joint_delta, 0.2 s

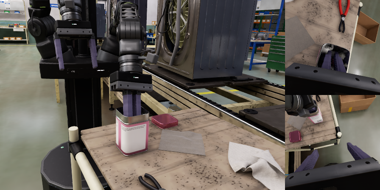R joints -53 23 -38 112 -15 34 18, 546 -81 964, 38 6 -92, 15 -99 0, 97. L joints -16 76 -11 37 -11 46 30, 789 28 836, 43 -10 -90, 18 -97 19, 11. Torso joints 528. Camera 1294 -147 1094, -89 35 -30, 36 93 3

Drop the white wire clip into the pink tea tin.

L501502500496500502499515
